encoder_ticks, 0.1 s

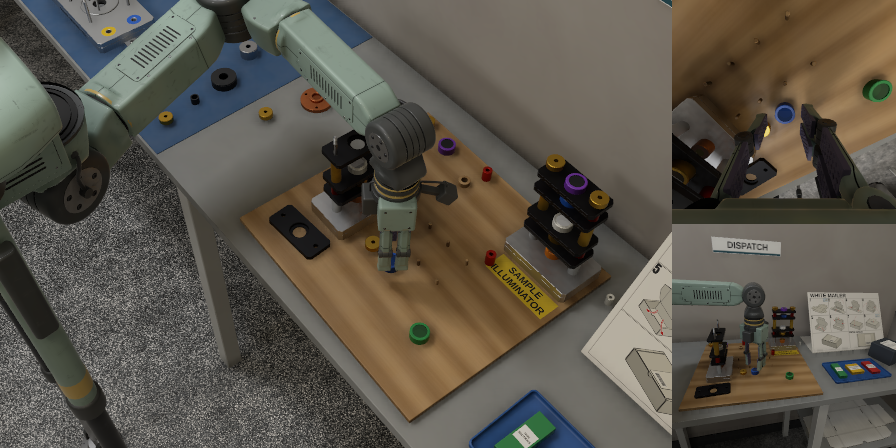R joints -15 101 87 110 79 89 -56, 577 -303 859, 0 1 -100, -64 -77 -1, 43. Torso joints 619. Base. Camera 35 -824 1909, 38 46 -80, 76 -65 -1
1877,3194,3041,3302,2946,3063,1412,43,619,0,0,2048

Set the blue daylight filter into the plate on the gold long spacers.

1877,3191,3045,3304,2951,3058,1413,43,619,0,0,2048
